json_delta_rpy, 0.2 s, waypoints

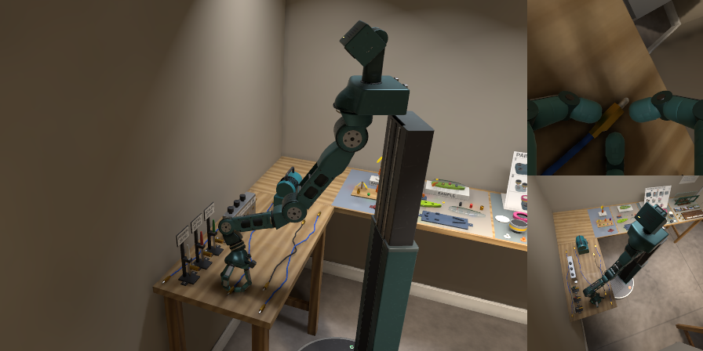R 496 85 849, 27 54 -79, 95 -3 30, 30, tips 0 -23 136, 20 12 136, -20 12 136. Base. Camera 418 1358 1930, -3 -90 -43, -100 3 1

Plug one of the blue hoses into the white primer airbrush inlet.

{"arm": {"position": {"x": -0.7, "y": -0.4, "z": -1.6}, "rotation": {"roll": -0.2, "pitch": 0.2, "yaw": -0.4}, "thumb": {"thumb_x": 0.0, "thumb_y": -0.4, "thumb_z": 0.2}, "index": {"index_x": 0.1, "index_y": 0.4, "index_z": 0.0}, "middle": {"middle_x": -0.3, "middle_y": 0.0, "middle_z": 0.1}}, "base": {"forward": 0.1, "left": 0.0, "turn_left": 0.0}}
